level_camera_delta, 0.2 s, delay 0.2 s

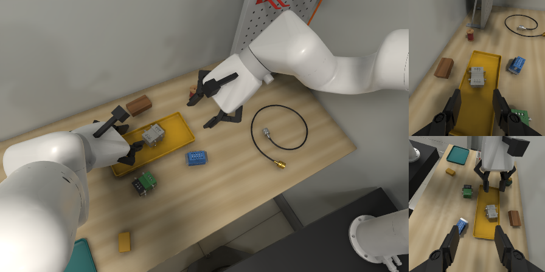R 59 571 357, -61 73 -32, -60 -15 78, 60. L -125 657 315, 52 66 54, 71 1 -70, 54. Camera 764, 9 89 45, 99 -11 0

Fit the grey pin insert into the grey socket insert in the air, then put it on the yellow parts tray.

R500500500 L488458489500500500500
